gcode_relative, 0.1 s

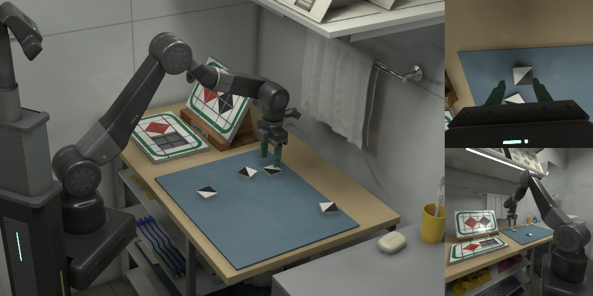R 517 -428 56, 0 1 -100, -55 -84 -1, 58. Base. Camera -1330 -1089 1215, 79 36 -50, 42 -91 2

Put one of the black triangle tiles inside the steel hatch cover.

G91 G1 X-0.8 Y-3.4 Z-4.8
